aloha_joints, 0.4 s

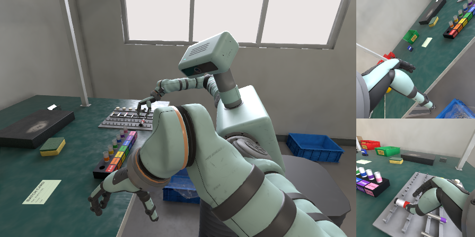R joints 53 92 -24 115 111 -44 55, 584 -232 54, -6 64 -76, 100 9 0, 14, tips 13 21 104, 13 58 105, 5 36 62. L joints -44 74 108 128 139 -103 53, 355 433 194, 0 0 -100, -100 0 0, 81, tips 13 10 103, 18 -89 104, 3 -90 105. Torso joints 48. Base. Camera 224 648 494, 17 -88 -44, -98 -19 1
[-0.771, 1.290, 1.878, 2.237, 2.430, -1.797, 0.925, 1.00, 0.013, 0.010, 0.103, 0.018, -0.089, 0.104, 0.003, -0.090, 0.105, 0.918, 1.605, -0.426, 2.009, 1.943, -0.765, 0.965, 0.17, 0.013, 0.021, 0.104, 0.013, 0.058, 0.105, 0.005, 0.036, 0.062, 0.048, 0.000, 0.000, 0.000]

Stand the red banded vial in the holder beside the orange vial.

[-0.771, 1.290, 1.878, 2.237, 2.430, -1.797, 0.925, 1.00, 0.013, 0.010, 0.103, 0.018, -0.089, 0.104, 0.003, -0.090, 0.105, 0.924, 1.601, -0.431, 2.013, 1.933, -0.766, 0.976, 0.17, 0.013, 0.020, 0.104, 0.013, 0.058, 0.105, 0.005, 0.036, 0.062, 0.048, 0.000, 0.000, 0.000]
